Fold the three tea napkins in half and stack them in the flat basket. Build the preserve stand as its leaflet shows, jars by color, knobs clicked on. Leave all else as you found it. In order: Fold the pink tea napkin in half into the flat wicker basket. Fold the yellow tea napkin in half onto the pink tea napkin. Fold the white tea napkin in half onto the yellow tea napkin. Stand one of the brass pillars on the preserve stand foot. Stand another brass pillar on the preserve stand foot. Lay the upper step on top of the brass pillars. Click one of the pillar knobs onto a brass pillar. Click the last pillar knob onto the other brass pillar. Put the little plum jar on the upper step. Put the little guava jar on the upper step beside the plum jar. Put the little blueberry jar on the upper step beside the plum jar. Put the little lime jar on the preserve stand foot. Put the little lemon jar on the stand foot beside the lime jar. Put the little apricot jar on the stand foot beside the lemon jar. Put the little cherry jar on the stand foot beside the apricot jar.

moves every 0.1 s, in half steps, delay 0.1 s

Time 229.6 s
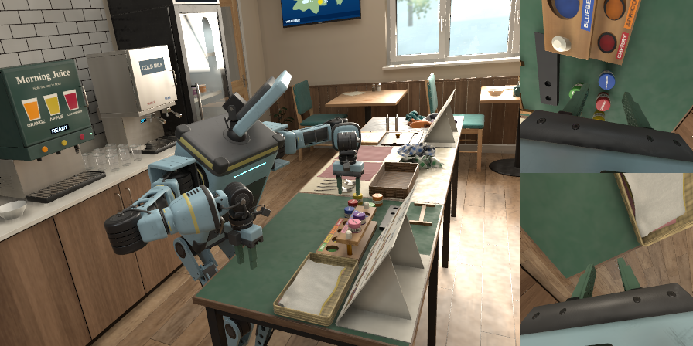C519 R472658515500600500574500432041e398612497 L573664631500600500412500547060e578615707

L501536506
L500518502
hold
L500500500
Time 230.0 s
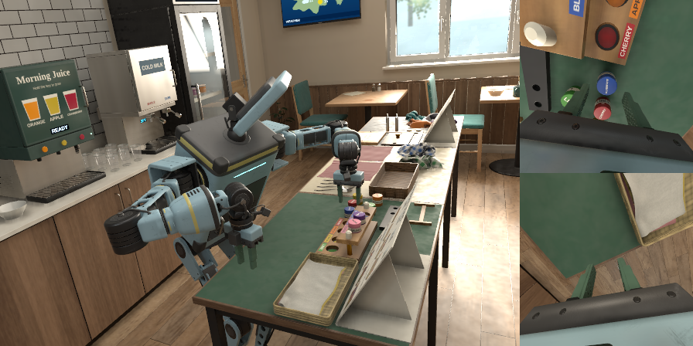C519 R472658515500600500574500432041e398612497 L573671632500600500412500547060e577617708

hold
L500502500
L500518500e501496504
L500534502
L500538502
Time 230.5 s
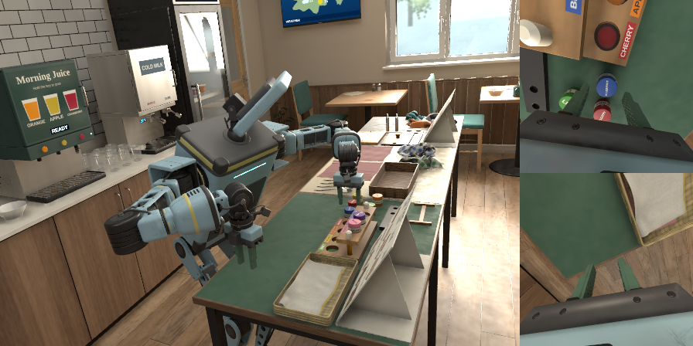C519 R472658515500600500574500432041e398612497 L573675632500600500412500547060e577617708

L498540502500500500497
L498536502
L500526500
L500514500
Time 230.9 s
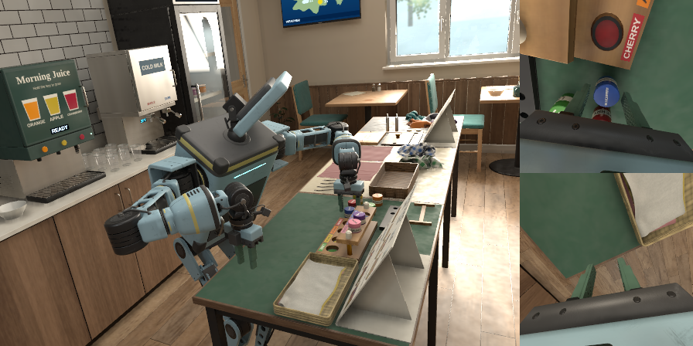C519 R472658515500600500574500432041e398612497 L573682632500600500412500547057e577619708

hold
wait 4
L500500500500500500494
hold
L500500500500500500494
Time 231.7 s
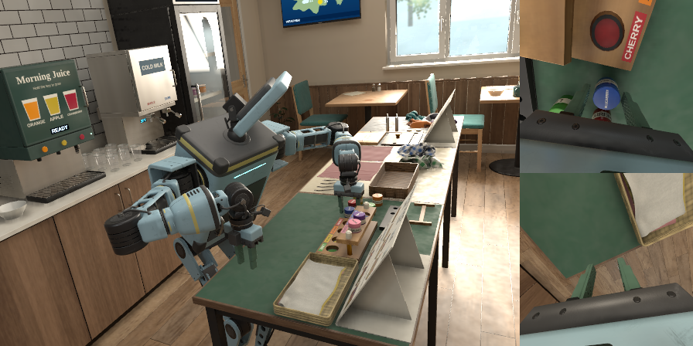C519 R472658515500600500574500432041e398612497 L573683632500600500412500547051e577619708

L500500500500500500494
hold
L500500500500500500494
hold
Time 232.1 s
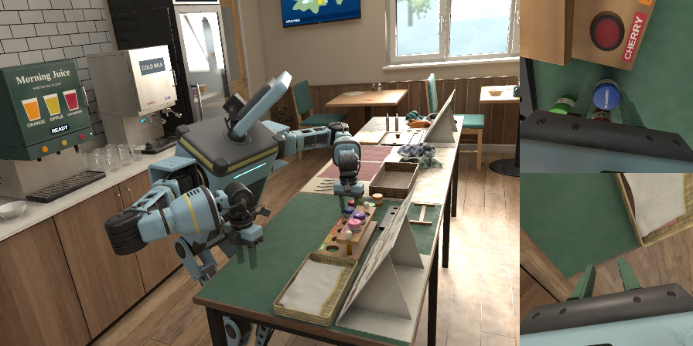C519 R472658515500600500574500432041e398612497 L573683632500600500412500547041e577619708

L500500500500500500494
hold
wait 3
L500478500
L500454498
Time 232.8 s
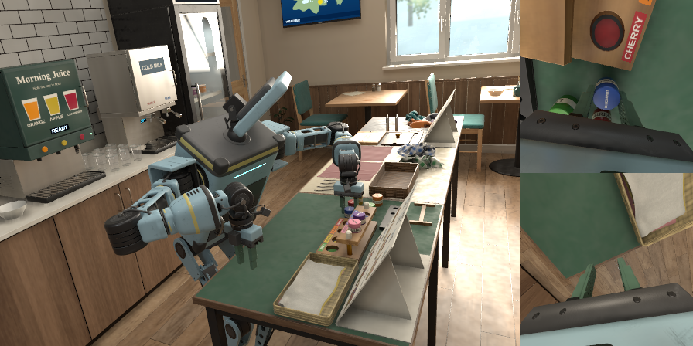C519 R472658515500600500574500432041e398612497 L573681632500600500412500547041e577619708

L501432496
L501418496
L501414494
L500420488
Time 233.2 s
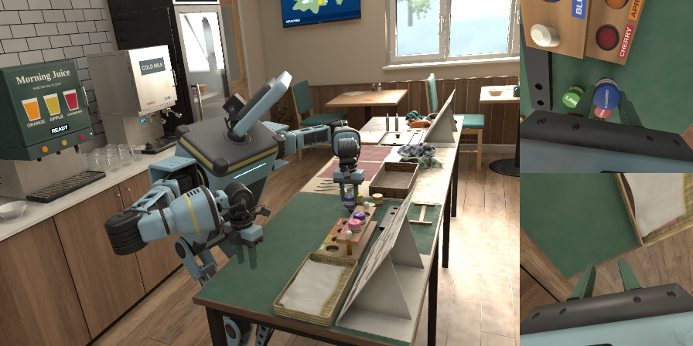C519 R472658515500600500574500432041e398612497 L573664631500600500412500547041e578615708

L504438469e517478463
L507458447
L510476428
L513486415
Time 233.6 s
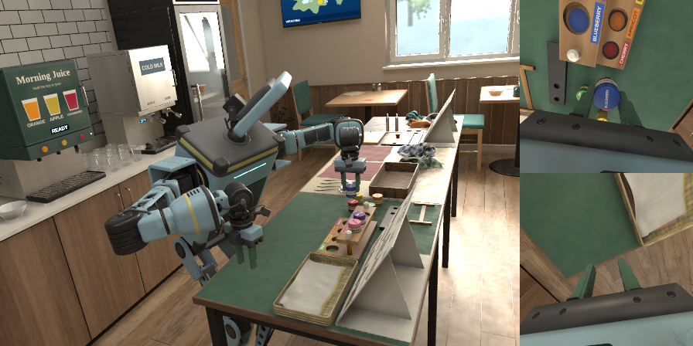C519 R472658515500600500574500432041e398612497 L574654620500600500412500547041e583611696

L512490412
L510494414
L510502424
L509510436e504494443
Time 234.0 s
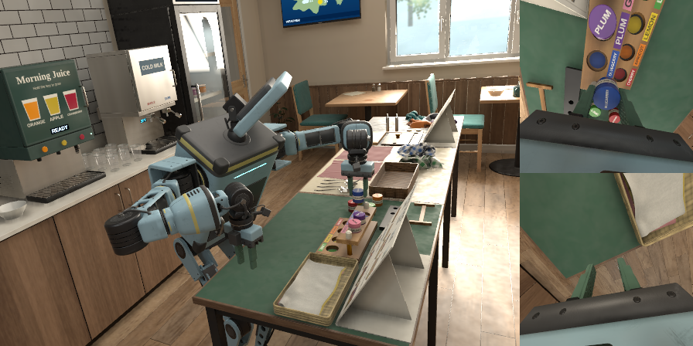C519 R472658515500600500574500432041e398612497 L577653602500600500412499547041e586611677

L508512453e502498455
L506510467e500500474
L502508484e500502488
Le499498496
